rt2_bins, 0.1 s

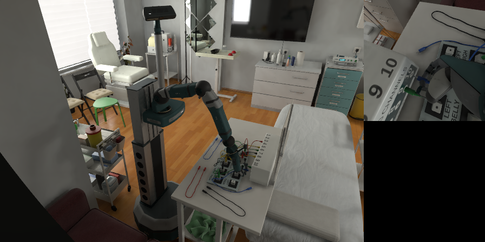R 692 -16 896, 52 55 -66, 6 -79 -62, 1, tips 19 34 107, 20 56 108, 7 45 62. Base. Camera 936 -1193 1915, -45 74 -49, 86 50 -3

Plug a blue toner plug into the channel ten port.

0 129 128 128 128 128 128 254 128 128 128 128 128 128 128 128 128 128 128 128
